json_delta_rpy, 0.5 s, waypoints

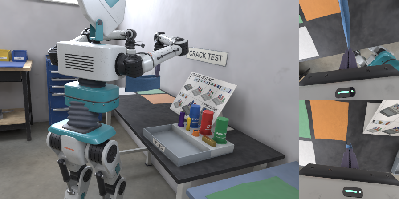R 515 -194 224, 0 0 -100, -73 -68 0, 3. L 375 -43 225, -1 0 -100, -73 -68 0, 2. Base. Camera -945 -726 489, 89 35 -28, 38 -92 8

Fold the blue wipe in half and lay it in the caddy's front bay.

{"right": {"position": {"x": -23.8, "y": -49.2, "z": 22.4}, "rotation": {"roll": -0.1, "pitch": 0.4, "yaw": -1.5}, "grip": 0.01}, "left": {"position": {"x": -20.2, "y": -45.5, "z": 22.6}, "rotation": {"roll": 0.0, "pitch": 0.0, "yaw": -1.3}, "grip": 0.01}, "base": {"forward": 0.1, "left": 0.1, "turn_left": 0.0}}
